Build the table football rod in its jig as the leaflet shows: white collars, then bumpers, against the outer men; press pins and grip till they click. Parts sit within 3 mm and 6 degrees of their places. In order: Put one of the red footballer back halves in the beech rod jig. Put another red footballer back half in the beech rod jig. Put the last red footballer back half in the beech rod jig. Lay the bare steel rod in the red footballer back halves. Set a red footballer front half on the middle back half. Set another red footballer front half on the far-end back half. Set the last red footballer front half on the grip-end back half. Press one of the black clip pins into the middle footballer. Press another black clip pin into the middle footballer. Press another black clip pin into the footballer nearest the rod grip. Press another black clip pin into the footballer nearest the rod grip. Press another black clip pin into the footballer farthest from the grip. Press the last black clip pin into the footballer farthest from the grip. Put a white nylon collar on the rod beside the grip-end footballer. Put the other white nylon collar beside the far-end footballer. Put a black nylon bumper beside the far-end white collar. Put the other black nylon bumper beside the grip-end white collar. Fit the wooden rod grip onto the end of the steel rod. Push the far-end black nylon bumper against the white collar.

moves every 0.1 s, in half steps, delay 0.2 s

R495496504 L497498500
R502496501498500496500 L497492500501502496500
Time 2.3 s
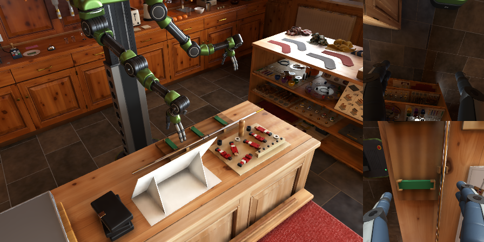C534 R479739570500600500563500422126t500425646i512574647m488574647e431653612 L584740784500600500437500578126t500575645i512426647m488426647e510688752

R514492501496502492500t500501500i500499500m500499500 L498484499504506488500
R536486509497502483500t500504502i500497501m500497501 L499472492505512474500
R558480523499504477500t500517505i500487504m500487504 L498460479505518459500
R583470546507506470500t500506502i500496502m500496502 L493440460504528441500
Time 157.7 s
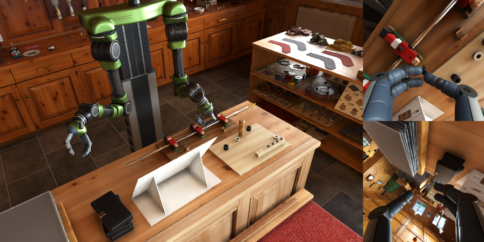C534 R376700491517555418561560552042t500470645i512529647m488529647e397722619 L522741589501600498597498474001t500509629i512489631m488493630e487723671

L486508509
hold
L495502504
L498500503
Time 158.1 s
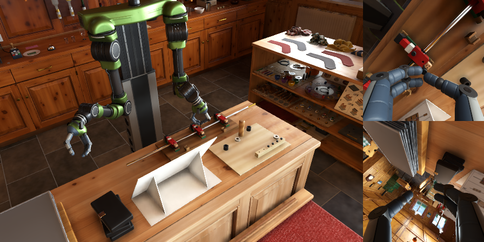C534 R376700491517555418561560552042t500470645i512529647m488529647e397722619 L516742592501600500597499474001t500509629i512489631m488493630e487723675

hold
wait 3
L500512503504500501500
L502524501507500500500
L502528501
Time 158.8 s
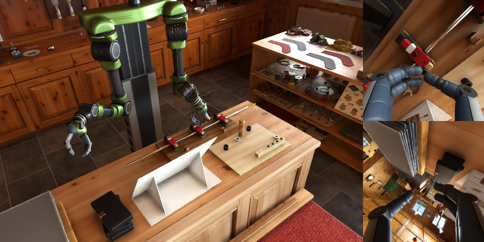C534 R376700491517555418561560552042t500470645i512529647m488529647e397722619 L515743593500600500597500474001t500509629i512489631m488493630e486723675

L500522500
hold
hold
hold
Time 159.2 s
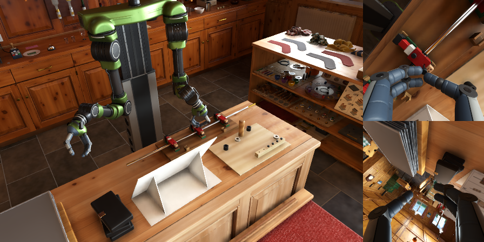C534 R376700491517555418561560552042t500470645i512529647m488529647e397722619 L515746593500600503597501474001t500509629i512489631m488493630e487723674

hold
L500502503
L500504503
L500506503
L500506503
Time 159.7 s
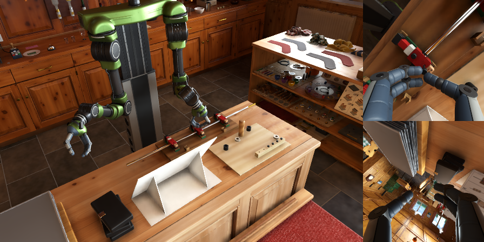C534 R376700491517555418561560552042t500470645i512529647m488529647e397722619 L515747592500600503597501474001t500509629i512489631m488493630e486723675

L500506503
hold
hold
hold
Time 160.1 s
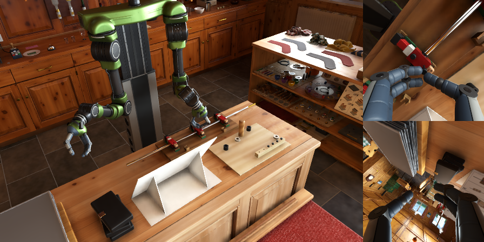C534 R376700491517555418561560552042t500470645i512529647m488529647e397722619 L515748593500600503597501474001t500509629i512489631m488493630e486723675

hold
L499506502
L499514502
L498520503
L499520504
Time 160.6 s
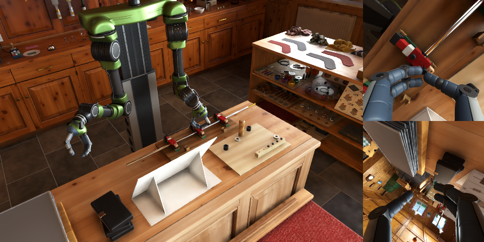C534 R376700491517555418561560552042t500470645i512529647m488529647e397722619 L516749592500600503597501474001t500509629i512489631m488493630e486723675

L499518504
L500518503t500500501
Lt500500501i500502500
L500508503t500501500i500499500m500499500
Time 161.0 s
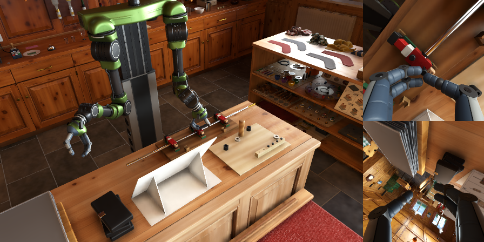C534 R376700491517555418561560552042t500470645i512529647m488529647e397722619 L515751592500600503597501474001t500508628i512489631m488493630e486723676

Lt500503500i500498500m500497500
Lt500504500i500496500m500496500
Lt500505501i500496500m500496500
hold
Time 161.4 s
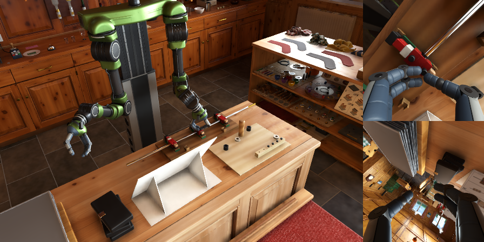C534 R376700491517555418561560552042t500470645i512529647m488529647e397722619 L515752592500600503597501474003t500510628i512488631m488491630e486723676

Lt500503501i500499500
L500496503i500501500m500499500
L499488504497500500500m500499500
L501478506493500500500t500496500i500504500m500503501
L501480506t500495500i500505500m500504501
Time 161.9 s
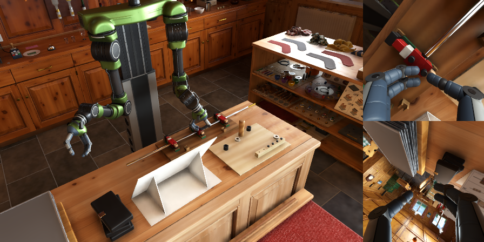C534 R376700491517555418561560552042t500470645i512529647m488529647e397722619 L515753593500600503597501474011t500514629i512485631m488488630e486723677

Lt500495500i500505500m500504501
Lt500495500i500506500m500505500
Lt500495500i500505500m500505500
L499498502t500498500i500503500m500502500
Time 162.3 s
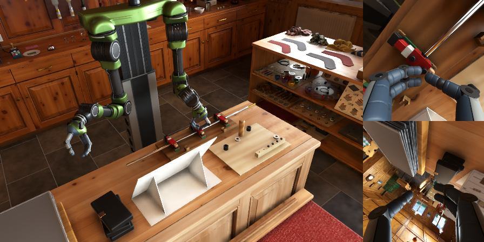C534 R376700491517555418561560552042t500470645i512529647m488529647e397722619 L516750593500600500597500474003t500510629i512489631m488491631e486723678

L499500502t500498499i500502499m500502499
L499506502t500498499i500502499m500502499
L499514502
L500520503
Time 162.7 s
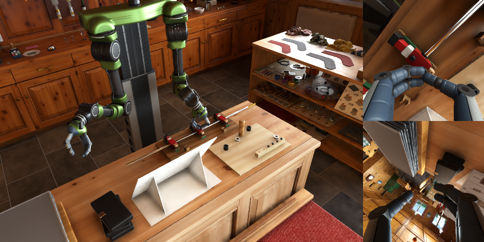C534 R376700491517555418561560552042t500470645i512529647m488529647e397722619 L516750593500600500597500474000t500506629i512494631m488494631e486723678

L499524504
L499532504
L499540504
L499544504
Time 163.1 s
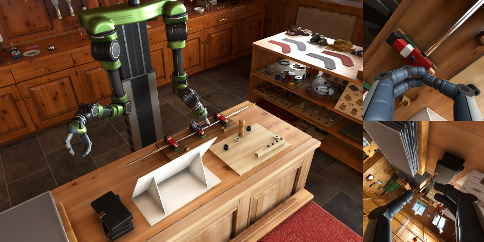C534 R376700491517555418561560552042t500470645i512529647m488529647e397722619 L516751593501600500597499474000t500504627i512495630m488495630e486722678

L500540503
L499534504500500503500
hold
hold
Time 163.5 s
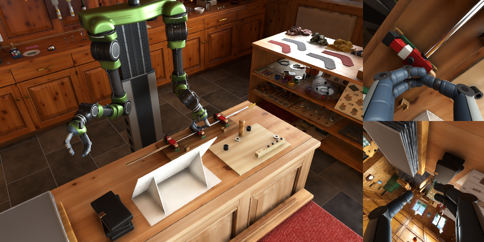C534 R376700492517555418561560552042t500470645i512529647m488529647e397722619 L516754593501600500597499474000t500503625i512495627m488495630e486722679

hold
L499512504
L499494504
L499480504t500505505i500497504m500498500
L498472503t500511504i500491503m500491500
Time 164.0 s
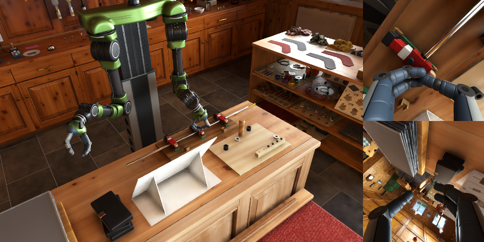C534 R375700492517555418561560552042t500470645i512529647m488529647e397722619 L516754593500600499597500474000t500503624i512495627m488495630e486722679

L499466502t500515503i500488501m500488500
L498468503i500490500m500489500
L500476503
L500484503
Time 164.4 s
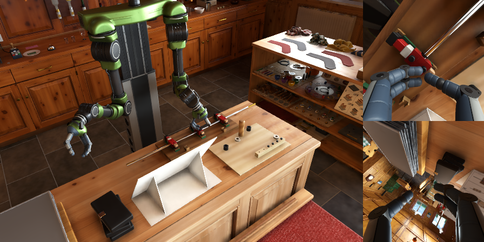C534 R376700491517555418561560552042t500470645i512529647m488529647e397722618 L516751593500600500597501474007t500513629i512488631m488489630e486723678

hold
hold
L499498502
L499498502
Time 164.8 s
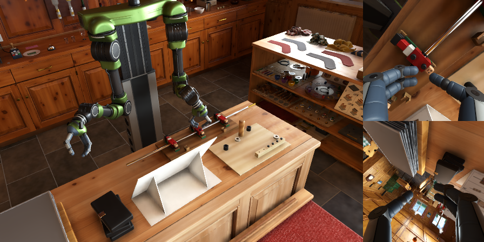C534 R376700491517555418561560552042t500470645i512529647m488529647e397722619 L516747593500600500597500474020t500519630i512482630m488482630e486723677

hold
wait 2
L511496498
L525492493498500499500
L549492481
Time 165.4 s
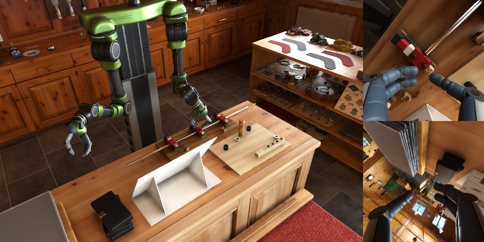C534 R376700491517555418561560552042t500470645i512529647m488529647e397722619 L516747593500600500597500474020t500519630i512482630m488482630e486723677

L574498470497498498500
L607502457495498496500
L631506448494500495500
L647506442494502495500
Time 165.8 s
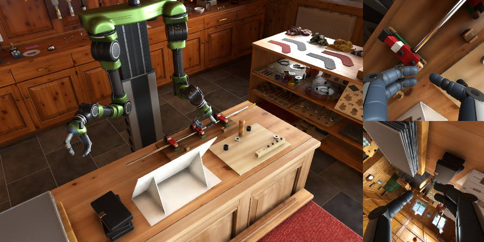C534 R376700491517555418561560552042t500470645i512529647m488529647e397722619 L524746589500600499597500474020t500519630i512482630m488482630e487723673

L654508440494506495500
L657508439495508494500
L657510439496508495500
L658510441498510493500
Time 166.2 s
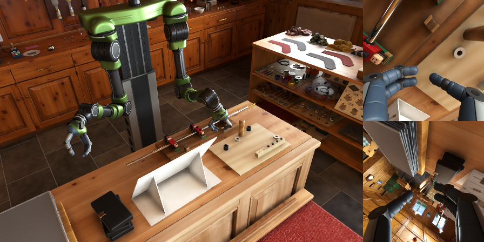C534 R376700491517555418561560552042t500470645i512529647m488529647e397722619 L547748579502600496596498473020t500519630i512482630m488482630e492722661

L657512439499512494500
L657514439499512494500
L656516441500512497500
L649518443501512498500
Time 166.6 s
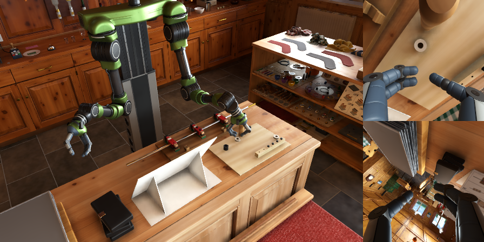C534 R376700491517555418561560552042t500470645i512529647m488529647e397722619 L572750569504600496594495467020t500519630i512482630m488482630e504717648

L639516446503514502500
L621516455505512504500
L600514462505510504500
L569516477505506504500
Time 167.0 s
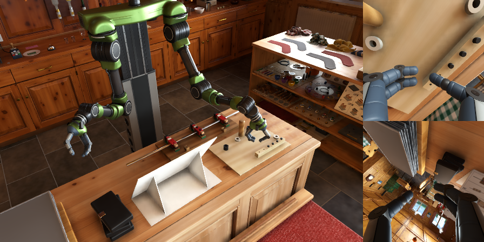C534 R376700491517555418561560552042t500470645i512529647m488529647e397722619 L596753560503600497592497461020t500519630i512482630m488482630e520708635

L542516487503504502500
L519514494
L510510497500502500500
hold
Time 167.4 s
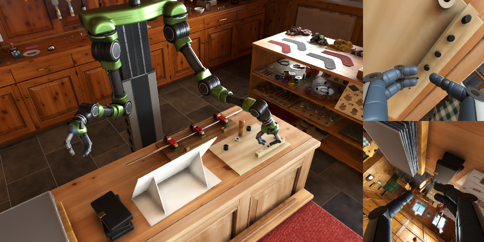C534 R376700491517555418561560552042t500470645i512529647m488529647e397722619 L608756556500600500590500457020t500519630i512482630m488482630e531697627

hold
hold
hold
hold
hold
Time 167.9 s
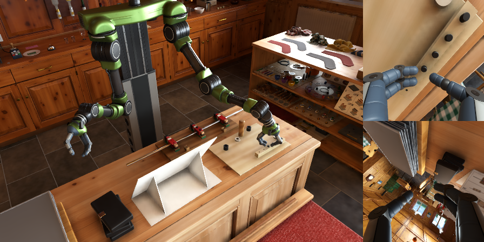C534 R376700491517555418561560552042t500470645i512529647m488529647e397722619 L609757556500600500590500457020t500519630i512482630m488482630e533695626

hold
L499506502
L500512503
L500514503
L500512503
L498508503
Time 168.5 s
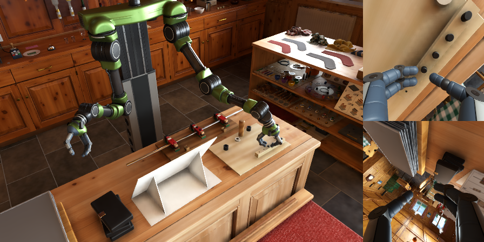C534 R376700491517555418561560552042t500470645i512529647m488529647e397722619 L609759556500600500590500457020t500519630i512482630m488482630e533695626

L498504503t500495499i500504500m500504500
Li500505500m500505500
Lt500495500
Lt500495500i500505500m500505500
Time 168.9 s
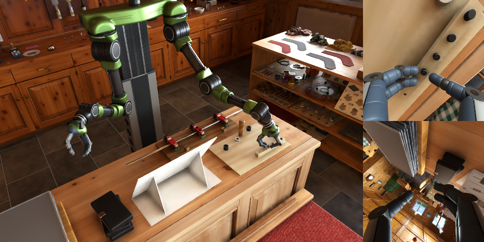C534 R376700491517555418561560552042t500470645i512529647m488529647e397722619 L609760556500600500590500457016t500517630i512484630m488484630e533695626

Lt500495500i500505500m500505500
Lt500495500i500505500m500505500
Lt500499500i500501500m500505500
Lt500501500m500505500
